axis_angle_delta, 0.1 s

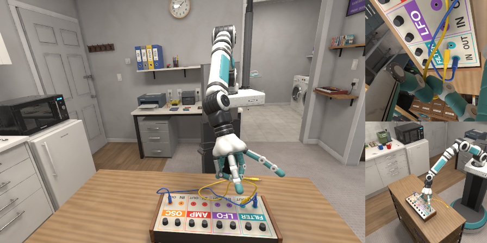R 764 -207 150, 48 14 -87, -4 99 14, 69, tips 0 1 122, 113 -37 129, 9 -3 135, -69 95 130, -112 -36 129. Base. Camera 1172 -397 505, -94 7 -33, 10 99 -7

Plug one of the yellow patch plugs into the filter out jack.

position: -0.4 -0.9 -1.9; rotation: -0.95 -0.08 -0.30 0.1; thumb: 0.0 0.0 -0.1; index: 0.4 -0.1 -0.4; middle: -0.2 -0.3 -0.2; ring: 0.0 0.0 -0.1; little: 0.0 0.0 0.1
base: 0.0 0.0 0.0
